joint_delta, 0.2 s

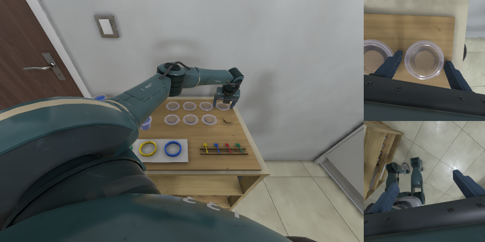R joints 156 63 -113 121 -47 107 -122, 282 -265 337, 0 0 -100, 0 -100 0, 110. L joints 86 28 -100 47 -102 68 -122, 675 316 28, 28 19 -94, 55 -84 -1, 85. Torso joints 350. Base. Head 45 43. Camera 88 59 463, 52 52 -68, 71 -71 0

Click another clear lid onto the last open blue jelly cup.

L500500500500500500500497 B500500500
